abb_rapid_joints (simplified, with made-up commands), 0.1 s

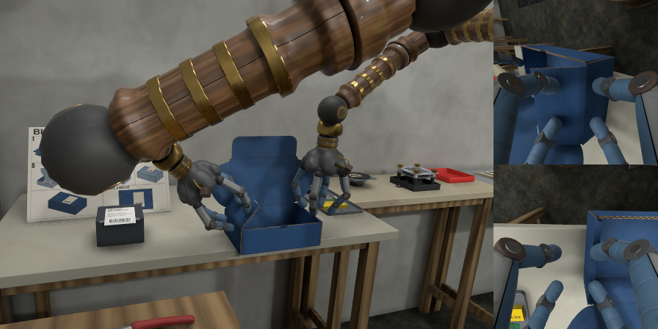R joints 25 98 -125 113 81 -52 53, 566 -57 91, 3 4 -100, 81 58 5, 61, tips 0 -40 179, 40 0 179, 0 41 179, -41 0 179. L joints 68 62 -100 95 107 -70 -35, 602 209 98, -12 -72 -69, -62 60 -51, 70, tips 0 45 179, 44 0 178, -1 -45 179, -44 0 179. Torso joints 452. Base. Camera -192 643 457, 84 -49 -24, -50 -87 5
T_ROB_R: MoveAbsJ [25.2,98.0,-125.2,113.2,80.7,-52.3,53.4], v10, fine, tool0;
T_ROB_R: g_MoveTo 61.4;
T_ROB_R: Set_thumb [0.0,-40.2,178.6];
T_ROB_R: Set_index [40.5,0.0,178.7];
T_ROB_R: Set_middle [-0.2,40.9,178.5];
T_ROB_R: Set_ring [-40.5,0.1,178.8];
T_ROB_L: MoveAbsJ [68.1,61.8,-100.0,94.6,107.0,-70.1,-35.0], v10, fine, tool0;
T_ROB_L: g_MoveTo 69.7;
T_ROB_L: Set_thumb [0.0,44.7,179.1];
T_ROB_L: Set_index [43.7,0.5,178.2];
T_ROB_L: Set_middle [-0.7,-44.6,178.8];
T_ROB_L: Set_ring [-44.2,0.3,179.0];
Set_torso [452.2];
Set_base [0.0,0.0,0.0];

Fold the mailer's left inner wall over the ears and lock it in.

T_ROB_R: MoveAbsJ [24.6,97.8,-125.6,113.1,79.8,-52.7,54.5], v30, fine, tool0;
T_ROB_R: g_MoveTo 61.3;
T_ROB_R: Set_thumb [0.0,-40.3,178.6];
T_ROB_R: Set_index [52.0,1.9,182.7];
T_ROB_R: Set_middle [-0.3,41.0,178.4];
T_ROB_R: Set_ring [-40.4,0.0,178.8];
T_ROB_L: MoveAbsJ [66.1,64.1,-102.4,98.0,101.5,-66.6,-28.7], v150, fine, tool0;
T_ROB_L: g_MoveTo 70.2;
T_ROB_L: Set_thumb [0.0,44.6,179.0];
T_ROB_L: Set_index [44.9,-0.2,178.8];
T_ROB_L: Set_middle [-0.2,-45.0,179.0];
T_ROB_L: Set_ring [-44.5,0.3,179.1];
Set_torso [451.2];
Set_base [0.0,0.1,0.0];
